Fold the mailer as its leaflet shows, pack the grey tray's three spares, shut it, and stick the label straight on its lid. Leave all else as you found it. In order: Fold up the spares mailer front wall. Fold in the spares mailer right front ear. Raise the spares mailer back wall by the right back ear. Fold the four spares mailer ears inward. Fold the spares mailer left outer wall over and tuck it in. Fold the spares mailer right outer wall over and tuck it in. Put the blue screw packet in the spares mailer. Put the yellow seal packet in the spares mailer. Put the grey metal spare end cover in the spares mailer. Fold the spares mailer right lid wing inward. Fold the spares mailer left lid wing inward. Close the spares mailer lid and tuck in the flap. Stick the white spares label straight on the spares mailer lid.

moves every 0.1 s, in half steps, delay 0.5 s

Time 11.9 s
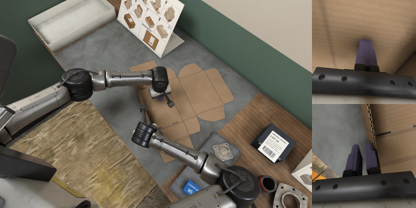C564 R489704312502593537596487527012e557647255 L504714367501600500405501469000e425653350

R542498561495496510500
R518500573495498508500
R490504573493498504500
R459508567490500499500e469506591
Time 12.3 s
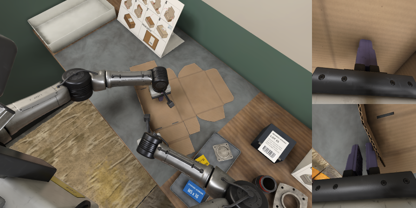C564 R497706311496594535596493529011e560644245 L504714367501600500405501469000e425653350

R442510556488500496500e461504598
R454508532491500496500
R488502507
R539498484495500499500
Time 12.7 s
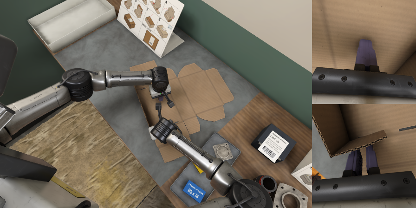C564 R502706325490595530595500531012e559642251 L504714367501600500405501469000e425653350

R577496470489500497500
R597496463486500497500
R599498459488498496500
R598500457487496494500
